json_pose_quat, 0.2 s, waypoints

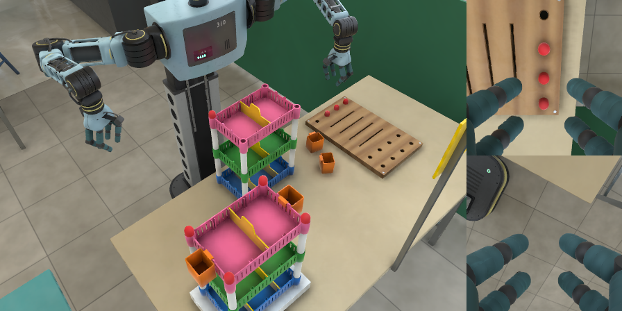R 233 -447 326, 0 1 -100, 55 -84 0, 23, tips 19 -20 131, 19 20 131, -19 20 131, -19 -20 131. L 275 457 187, 0 0 -100, -100 -10 0, 35, tips 19 26 131, 19 -26 131, -19 -26 131, -19 26 131. Base. Camera 1152 -543 1144, -59 34 -74, 54 84 -5
{"right": {"position": [0.233, -0.447, 0.326], "rotation": [0.002, -0.958, -0.287, -0.001], "gripper": 0.023, "thumb": [0.019, -0.020, 0.131], "index": [0.019, 0.020, 0.131], "middle": [-0.019, 0.020, 0.131], "ring": [-0.019, -0.020, 0.131]}, "left": {"position": [0.275, 0.457, 0.187], "rotation": [0.003, 0.741, -0.671, 0.000], "gripper": 0.035, "thumb": [0.019, 0.026, 0.131], "index": [0.019, -0.026, 0.131], "middle": [-0.019, -0.026, 0.131], "ring": [-0.019, 0.026, 0.131]}, "base": [0.000, 0.000, 0.000]}

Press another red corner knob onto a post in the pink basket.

{"right": {"position": [0.234, -0.447, 0.326], "gripper": 0.024}, "left": {"position": [0.273, 0.459, 0.110], "rotation": [-0.001, 0.741, -0.671, -0.001], "thumb": [0.019, 0.026, 0.130], "middle": [-0.019, -0.025, 0.130]}}
